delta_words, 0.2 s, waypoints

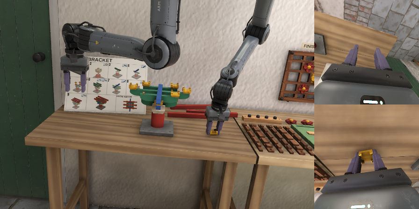R 289 490 1136, -3 98 21, -99 0 -12, 36. L -297 296 1019, 0 100 0, -100 0 -5, 49. Base. Camera 508, 2 32 95, 100 -7 0

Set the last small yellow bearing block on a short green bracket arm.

R up 15 near 3 close 10 B500500500
